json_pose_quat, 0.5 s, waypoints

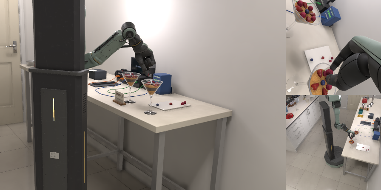R 170 -374 228, -4 -35 -94, 98 -18 3, 3, tips 19 41 149, 21 73 150, 8 52 88, -13 48 78. Base. Camera -1435 -651 478, 96 18 -23, 19 -98 5
{"arm": {"position": [0.170, -0.374, 0.228], "rotation": [0.125, 0.756, 0.629, -0.129], "gripper": 0.003, "thumb": [0.019, 0.041, 0.149], "index": [0.021, 0.073, 0.150], "middle": [0.008, 0.052, 0.088], "ring": [-0.013, 0.048, 0.078]}, "base": [0.000, 0.000, 0.000]}

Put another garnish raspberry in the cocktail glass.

{"arm": {"position": [0.160, -0.372, 0.208], "rotation": [0.119, 0.736, 0.655, -0.123], "gripper": 0.001, "thumb": [0.020, 0.042, 0.148], "index": [0.021, 0.072, 0.150], "middle": [0.008, 0.052, 0.087]}}
